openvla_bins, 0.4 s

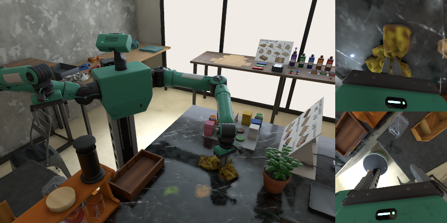R -496 33 1006, 3 87 49, -87 26 -41, 110. L 290 274 1196, 3 88 48, -88 25 -40, 8. Base. Camera 863, -3 -87 -49

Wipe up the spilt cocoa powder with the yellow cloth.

127 129 127 128 128 128 255 109 147 94 128 128 128 9 128 128 128
